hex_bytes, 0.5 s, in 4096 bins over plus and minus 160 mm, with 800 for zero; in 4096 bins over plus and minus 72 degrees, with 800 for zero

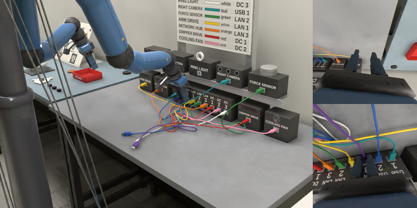R 96 603 1546, 31 91 26, -64 0 77, 15. L -337 479 1725, 31 94 16, -46 0 89, 34. Base. Camera 654, -2 38 93, 100 5 0

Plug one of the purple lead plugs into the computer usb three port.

7DA806810800800800FFF800800800800800800A28800800800
